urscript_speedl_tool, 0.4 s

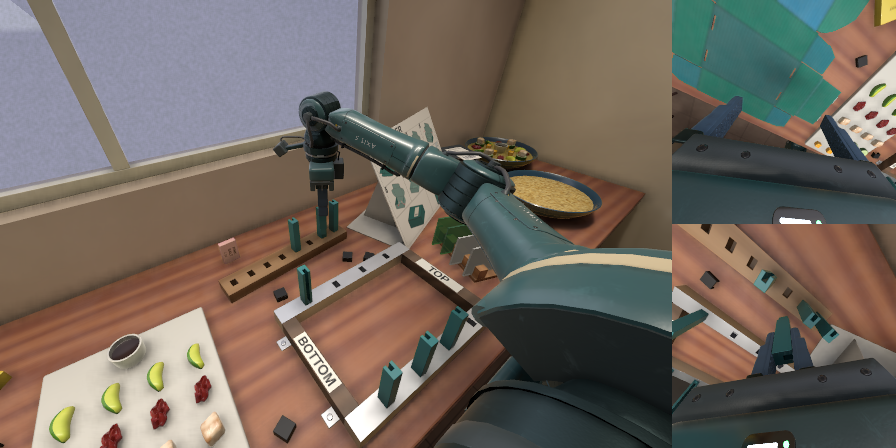R -29 346 535, 0 100 0, -4 0 100, 20. L -521 273 -88, 0 100 0, 58 0 81, 110. Base. Camera 489, 0 59 81, 100 0 0

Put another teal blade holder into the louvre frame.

speedl(in_tool([-0.043, -0.018, -0.005, -0.01, 0.00, 0.73]), a=5) # right
rq_move(255) # right
speedl(in_tool([0.000, 0.000, 0.000, 0.00, 0.00, 0.00]), a=5) # left
rq_move(0) # left
set_base([0.000, 0.000, 0.000])
